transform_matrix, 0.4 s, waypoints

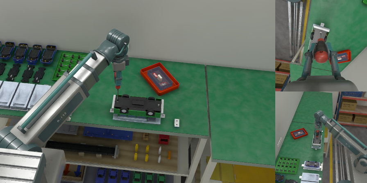R 493 -295 230, 0 0 -100, 94 35 0, 28. Base. Camera -562 -425 1337, 67 2 -74, 9 -99 5
matrix: -0.347 0.938 -0.002 0.493 0.938 0.347 -0.003 -0.295 -0.002 -0.002 -1.000 0.230; gripper: 0.028
base: 0.000 0.000 0.000

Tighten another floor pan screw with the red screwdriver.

matrix: 0.680 0.734 -0.001 0.495 0.734 -0.680 0.001 -0.298 0.000 -0.002 -1.000 0.228; gripper: 0.024
